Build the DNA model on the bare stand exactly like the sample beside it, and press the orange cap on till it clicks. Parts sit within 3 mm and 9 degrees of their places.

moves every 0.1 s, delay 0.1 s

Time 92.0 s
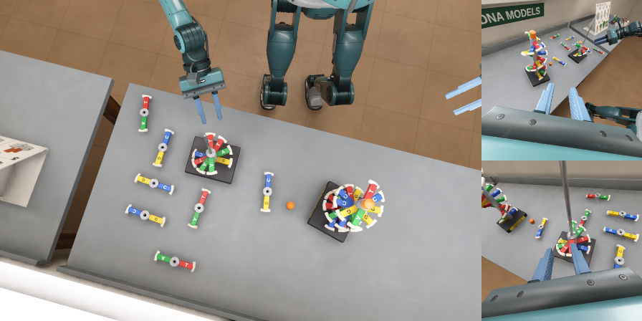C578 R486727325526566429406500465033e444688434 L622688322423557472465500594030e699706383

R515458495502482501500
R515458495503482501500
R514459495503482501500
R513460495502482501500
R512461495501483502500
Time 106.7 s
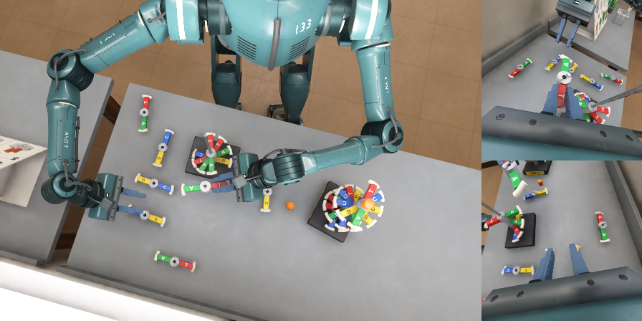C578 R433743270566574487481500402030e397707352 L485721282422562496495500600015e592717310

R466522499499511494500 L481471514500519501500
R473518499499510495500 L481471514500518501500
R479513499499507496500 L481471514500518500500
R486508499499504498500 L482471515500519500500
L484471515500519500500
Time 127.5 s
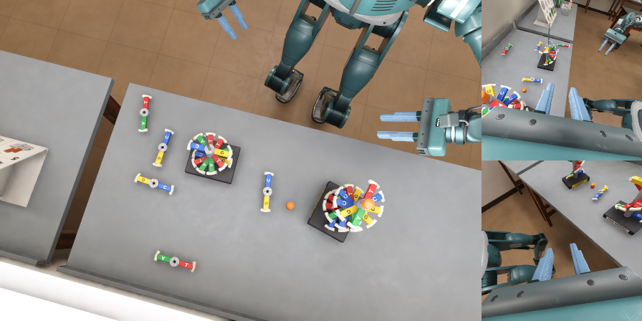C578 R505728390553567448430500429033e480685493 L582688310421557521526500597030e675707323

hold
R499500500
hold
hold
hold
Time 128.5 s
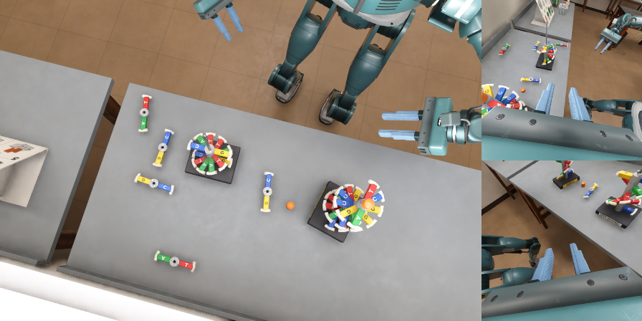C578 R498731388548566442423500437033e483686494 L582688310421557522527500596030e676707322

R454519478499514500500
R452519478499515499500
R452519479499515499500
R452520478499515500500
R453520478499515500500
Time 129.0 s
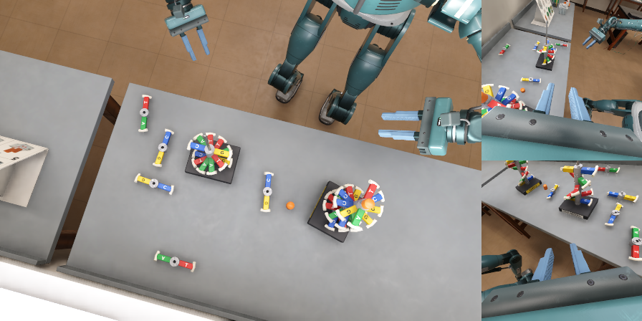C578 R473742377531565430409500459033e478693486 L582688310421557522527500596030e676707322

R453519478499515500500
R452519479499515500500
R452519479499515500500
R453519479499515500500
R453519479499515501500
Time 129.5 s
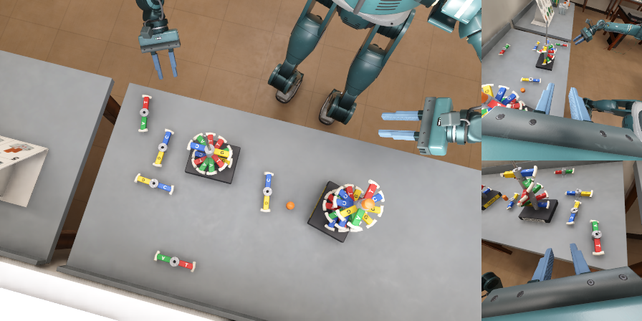C578 R444754364510563423401501488033e473706472 L582688310421557522527500596030e676707322

R458519481499514501500
R463518484499512500500
R474516489499508500500
R486514494499504501500
R494508497500502501500
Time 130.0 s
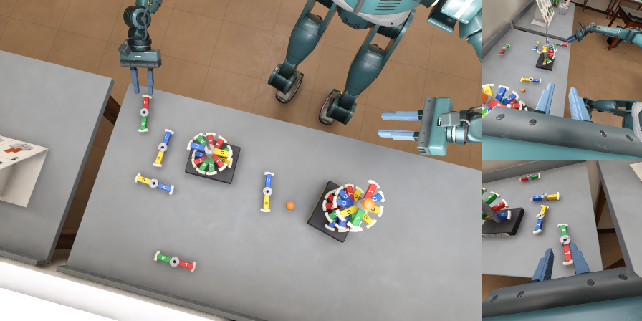C578 R428762358496562422400500505033e473713461 L582688310421557522527500596030e676707322

hold
hold
R500500501
R500502500500500500497
R500511495
R499520490
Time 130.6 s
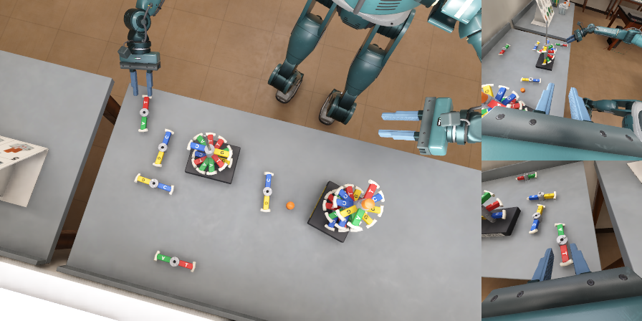C578 R427764357495562422400500506030e473714460 L582688310421557522527500596030e676707322

R500523488
R500520490
R499514493
R499510496
R500505498
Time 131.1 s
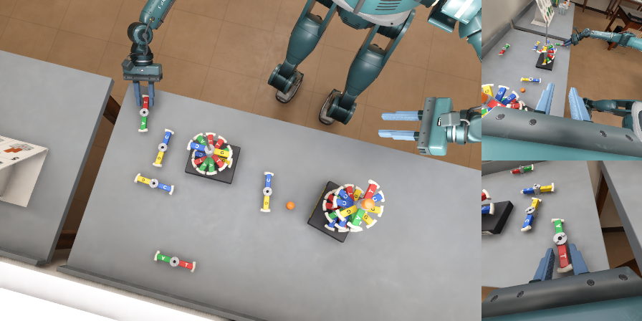C578 R427774353495562422400500506030e474720452 L582688310421557522527500596030e676707322

hold
hold
R500500500500500500470
R500500500
hold
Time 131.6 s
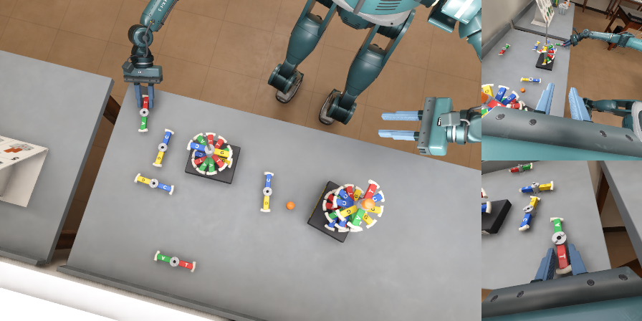C578 R427775352495562422400500506022e474721452 L582688310421557522527500596030e676707322

hold
hold
hold
R500491500
R500476500500501500500e495484508
R503462498500504500500
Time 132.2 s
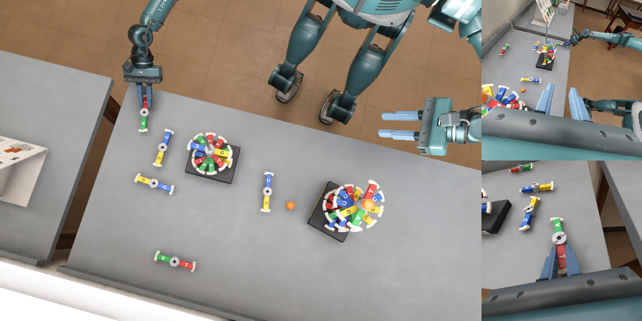C578 R427773352495562422400500506015e473718453 L582688310421557522527500596030e676707322

R508456495500509500500
R515457492500512500500
R521459489499513500500
R525462488500514499500
R525462487500514499500
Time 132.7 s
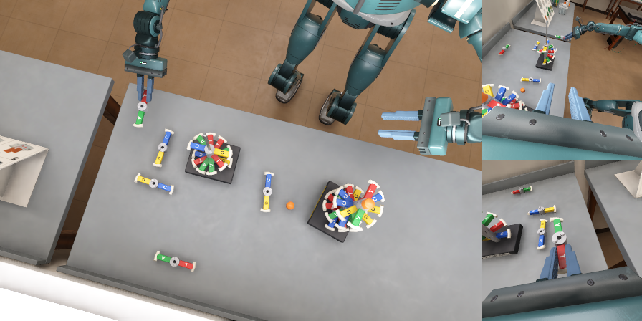C578 R433753349482562423402499522015e471707459 L582688310421557522527500596030e676707322

R525461487500515499500
R525461487499515499500
R525460487499515500500
R526460487500514500500
R526461487500514500500
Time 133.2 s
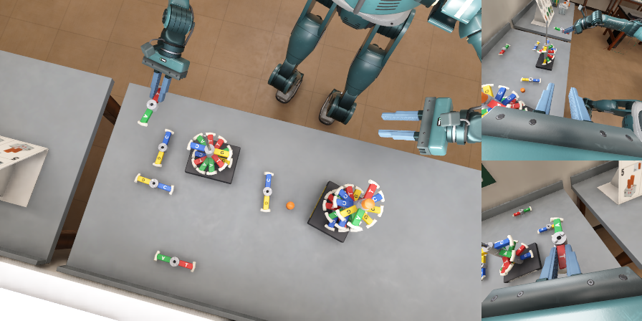C578 R448730341461562431413500549015e470702451 L582688310421557522527500596030e676707322

R527462486500514500500
R527463486500514500500
R528463485500514500500
R528464484500514500500e510482453
R529465483500515500500e514479450
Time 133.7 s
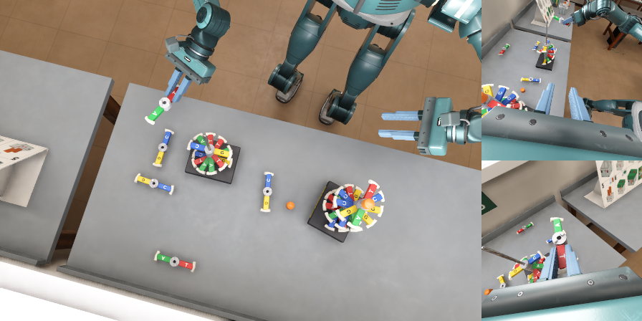C578 R461711334447562442426500568015e471698435 L582688310421557522527500596030e676707322

R529468481500515500500e520479449
R530472478500514500500e525477450
R531477474501513500500e530471452
R531486468501513500500e536465455
R528496468500513500500e539467460
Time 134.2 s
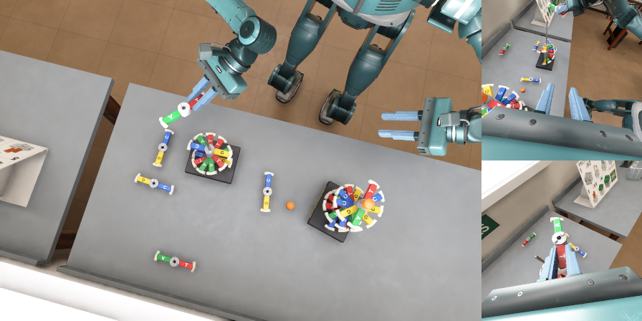C578 R477695322433562459447500585015e482685408 L582688310421557522527500596030e676707322

R522505472499512500500e536482467
R515511479499508500500
R508516489500504500500
R502516497
hold
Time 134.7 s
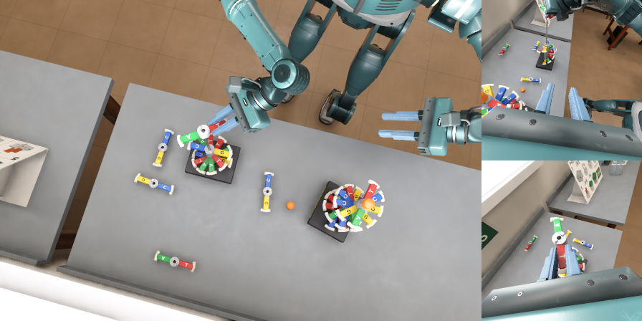C578 R487698309427562472463500593015e498678392 L582688310421557522527500596030e676707322

hold
hold
hold
R500501500500501500500
R500504500
R501506500
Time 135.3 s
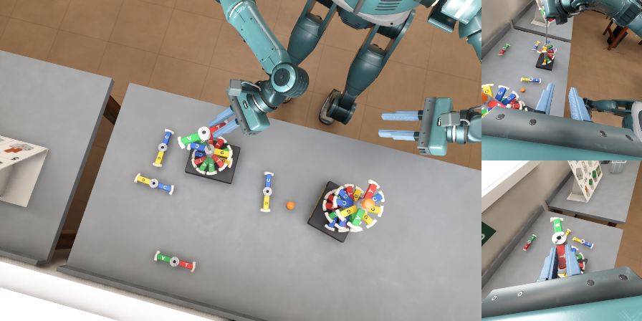C578 R487700309427562472464500593015e498679392 L582688310421557522527500596030e676707322

R500506500
R500505500
R500505500
R500506500
R500506500
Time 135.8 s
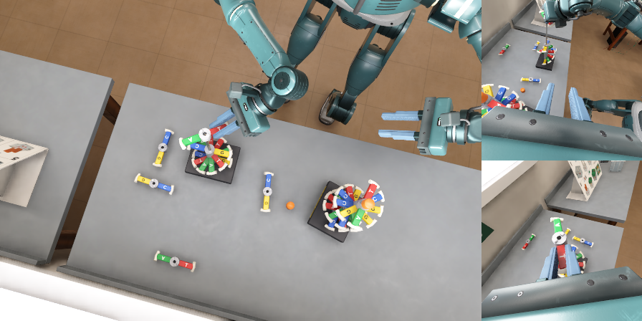C578 R487703309426562472464500593015e497680392 L582688310421557522527500596030e676707322

R500505500
R500503500
hold
hold
R500517500
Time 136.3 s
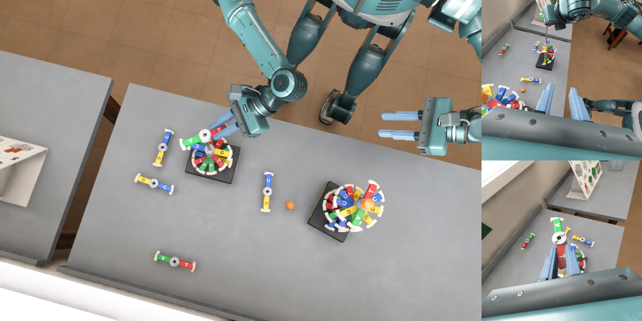C578 R487705309426562472464500593015e497681392 L582688310421557522527500596030e676707322

R500535500
R500544500
R500542499
R500541500
R500539500
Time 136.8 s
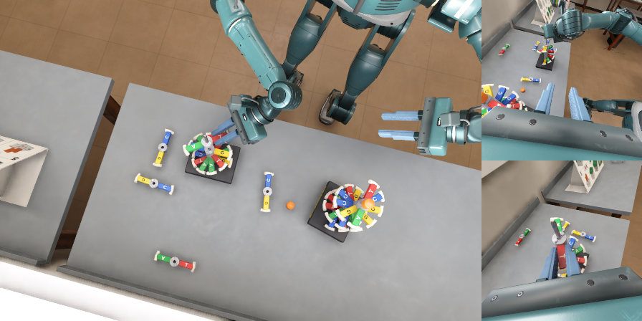C578 R487721309426562472464499593015e496690392 L582688310421557522527500596030e676707322

R500529500
R500516500
R501507500
R500506500
R500504500
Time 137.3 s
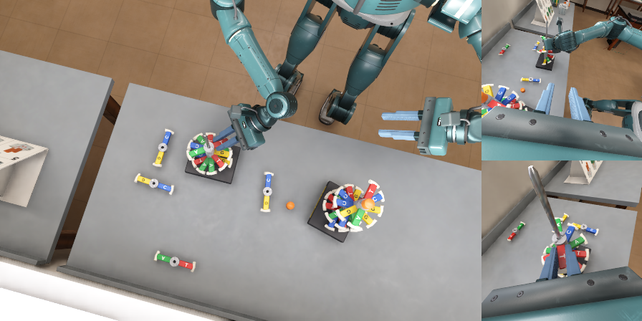C578 R487734309426562472464500593015e496696392 L582688310421557522527500596030e676707322

R500503500
hold
hold
R500500500500500500500
hold
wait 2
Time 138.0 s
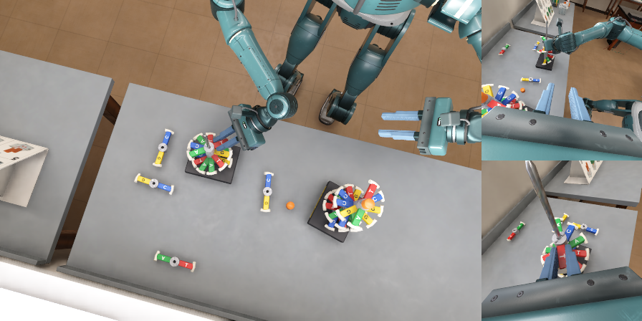C578 R487735309426561472464500593015e496697392 L582688310421557522527500596030e676707322

R500500500500500500518
hold
hold
hold
R504497501
R515489506500500499500e501486498
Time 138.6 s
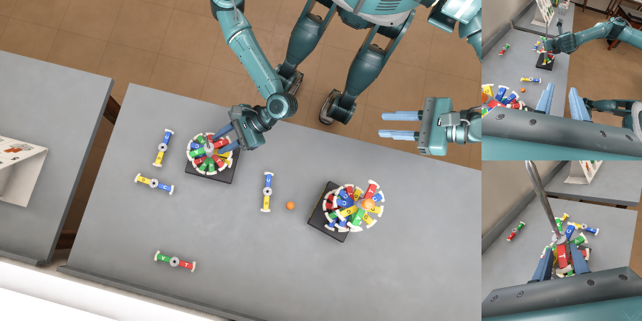C578 R487735309426561472464500593033e496696392 L582688310421557522527500596030e676707322

R525481509500497499500e500479500
R527479509501491499500
R525486505501486499500
R523498497500484499500
R522511491501482499500
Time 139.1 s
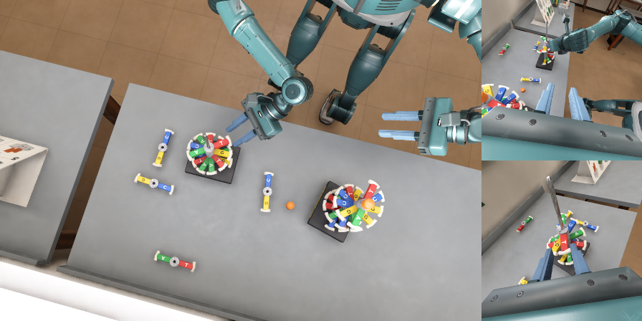C578 R499727312431562464454500589033e494690394 L582688310421557522527500596030e676707322

R519520487501482499500
R517523486501482499500
R517524486501482499500
R517523486500482499500
R516524486501482499500
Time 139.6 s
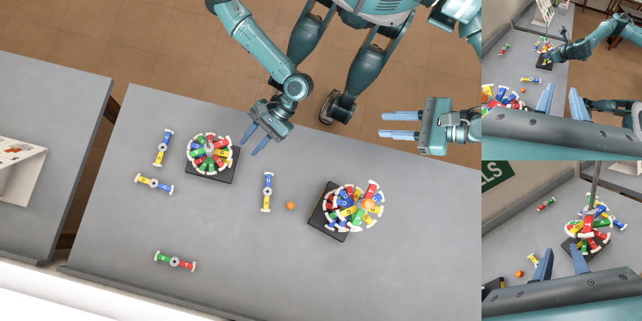C578 R510738305449564443425500566033e492695396 L582688310421557522527500596030e676707322

R516524486501482500500
R516524487501482500500
R516523487501482499500
R515523488501482499500
R516524488501482499500e502508499
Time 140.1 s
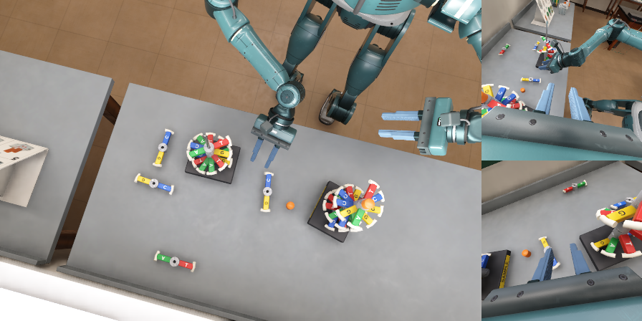C578 R519751298471566431407500538033e492702396 L582688310421557522527500596030e676707322

R516525488501482499500e503507498
R514523490500484500500e504508497
R510522494500489500500
R506517497500494500500
hold
